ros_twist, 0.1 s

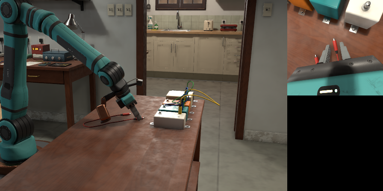R 691 207 16, 30 40 -87, 81 -59 0, 31. Camera 1442 -791 452, -56 78 -26, 81 59 0

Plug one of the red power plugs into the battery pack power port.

twist: {linear: {x: 0.000, y: 0.000, z: 0.000}, angular: {x: 0.00, y: 0.00, z: 0.00}}
gripper: {position: 0.000}
